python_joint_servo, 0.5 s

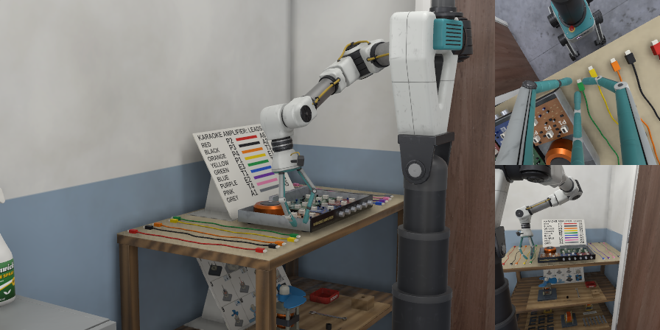R joints 84 33 -116 117 83 -71 53, 399 -86 889, -20 -5 -98, 83 53 -20, 26, tips 0 -20 199, 16 9 200, -17 10 199. Torso joints 497. Base. Camera -606 1649 1345, 55 -82 -15, -83 -56 0
arm.servo_j([1.464, 0.569, -2.018, 2.043, 1.451, -1.237, 0.926])
arm.gripper.move(0.026)
arm.move_thumb(0.000, -0.020, 0.199)
arm.move_index(0.016, 0.009, 0.200)
arm.move_middle(-0.017, 0.010, 0.199)
torso.move(0.497)
base.move(0.000, 0.000, 0.000)

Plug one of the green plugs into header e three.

arm.servo_j([1.449, 0.599, -2.012, 2.092, 1.363, -1.204, 1.376])
arm.gripper.move(0.023)
arm.move_thumb(0.000, -0.018, 0.200)
arm.move_index(0.016, 0.009, 0.199)
arm.move_middle(-0.015, 0.009, 0.200)
